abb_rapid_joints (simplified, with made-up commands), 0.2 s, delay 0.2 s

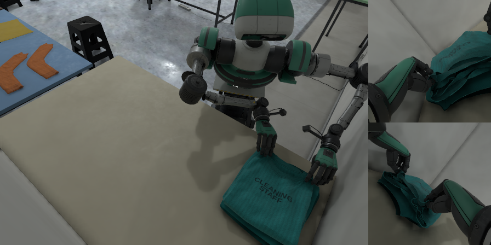R joints 101 4 -110 115 2 -98 109, 476 141 72, 67 13 -73, 72 15 68, 0, tips 11 42 124, 22 50 126, 1 53 127, -12 47 122, -27 48 109. L joints 82 93 -88 122 160 11 -79, 560 299 71, 59 -19 -79, -73 29 -61, 0, tips 19 -41 123, 25 -56 126, 4 -54 124, -13 -50 121, -27 -52 109. Torso joints 160. Base. Camera 1077 -118 852, -65 -11 -75, -22 97 5
T_ROB_R: MoveAbsJ [101.3,4.0,-109.9,115.1,2.4,-97.8,108.6], v10, fine, tool0;
T_ROB_R: g_MoveTo 0.0;
T_ROB_R: Set_thumb [10.8,42.2,124.1];
T_ROB_R: Set_index [22.2,49.7,125.5];
T_ROB_R: Set_middle [1.0,52.9,126.8];
T_ROB_R: Set_ring [-12.3,46.8,121.7];
T_ROB_R: Set_little [-27.3,48.4,109.3];
T_ROB_L: MoveAbsJ [81.7,92.8,-87.9,122.0,159.8,10.8,-78.6], v10, fine, tool0;
T_ROB_L: g_MoveTo 0.0;
T_ROB_L: Set_thumb [18.9,-41.1,123.1];
T_ROB_L: Set_index [25.0,-55.9,125.5];
T_ROB_L: Set_middle [3.9,-54.4,124.5];
T_ROB_L: Set_ring [-12.7,-49.9,121.5];
T_ROB_L: Set_little [-27.4,-51.5,109.1];
Set_torso [159.7];
Set_base [0.0,0.0,0.0];

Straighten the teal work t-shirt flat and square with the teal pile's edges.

T_ROB_R: MoveAbsJ [101.1,3.8,-109.8,115.9,2.3,-98.9,108.5], v30, fine, tool0;
T_ROB_R: Set_thumb [18.8,75.0,106.7];
T_ROB_R: Set_index [18.3,29.8,115.5];
T_ROB_R: Set_middle [4.4,41.1,121.1];
T_ROB_R: Set_ring [-12.3,47.4,121.6];
T_ROB_R: Set_little [-27.1,49.2,109.3];
T_ROB_L: MoveAbsJ [81.7,92.9,-87.9,122.0,159.9,10.8,-78.7], v10, fine, tool0;
T_ROB_L: Set_thumb [19.2,-68.8,108.9];
T_ROB_L: Set_index [19.7,-38.4,118.0];
T_ROB_L: Set_middle [4.1,-47.9,121.1];
T_ROB_L: Set_ring [-12.7,-49.8,121.5];
T_ROB_L: Set_little [-27.3,-51.5,109.1];
